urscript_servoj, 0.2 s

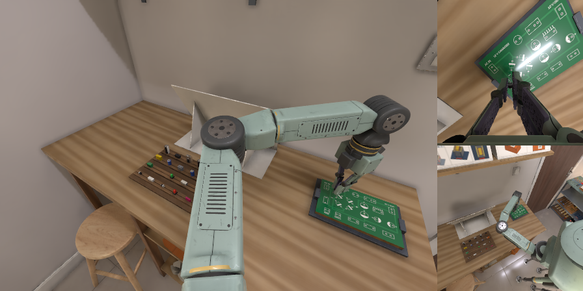R joints -4 99 83 92 80 97 -19, 625 -362 82, -1 0 -100, -94 -35 0, 8. Torso joints 618. Base. Camera 242 1 540, 78 1 -62, 1 -100 0
servoj([-0.0783, 1.7300, 1.4426, 1.6026, 1.4011, 1.6938, -0.3351])
rq_move(239)
set_torso([0.618])
set_base([0.000, 0.000, 0.0000])

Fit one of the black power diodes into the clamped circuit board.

servoj([-0.0174, 1.7198, 1.4596, 1.5299, 1.4245, 1.6804, -0.2393])
rq_move(254)
